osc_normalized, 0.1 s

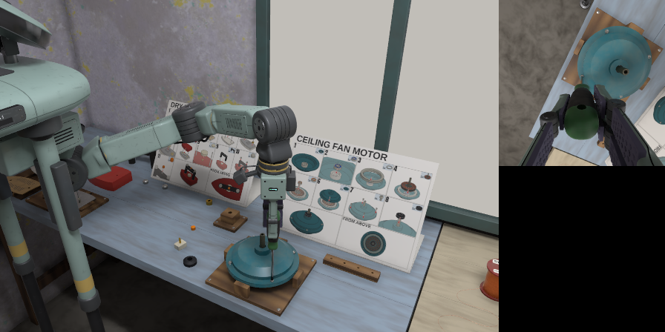R 311 -582 999, 0 0 -100, 89 46 0, 31. Base. Camera -385 -944 1569, 76 46 -47, 51 -86 -2

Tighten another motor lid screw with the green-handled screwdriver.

[0.000, 0.000, 0.000, 0.000, 0.000, 0.000, 0.63, 0.000, 0.000, 0.000]
